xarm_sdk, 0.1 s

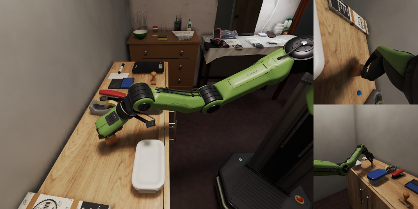R 672 -516 868, -7 -49 -87, 99 -14 0, 7, tips 15 32 124, 15 65 125, 6 44 69, -10 41 62. Camera 795 -100 1327, -51 -58 -64, -74 67 -3
arm.set_servo_cartesian([672.3, -516.3, 868.4, 179.9, 30.0, 82.1])
arm.set_gripper_position(63)
arm.move_thumb(14.9, 32.2, 124.1)
arm.move_index(15.0, 64.8, 124.8)
arm.move_middle(6.3, 43.8, 69.5)
arm.move_ring(-10.2, 41.2, 61.8)

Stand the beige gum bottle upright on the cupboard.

arm.set_servo_cartesian([672.3, -516.4, 868.2, 179.9, 29.8, 82.0])
arm.set_gripper_position(67)
arm.move_thumb(14.9, 31.2, 124.2)
arm.move_index(15.0, 66.0, 124.9)
arm.move_middle(6.2, 43.7, 70.2)
arm.move_ring(-10.2, 41.2, 61.7)
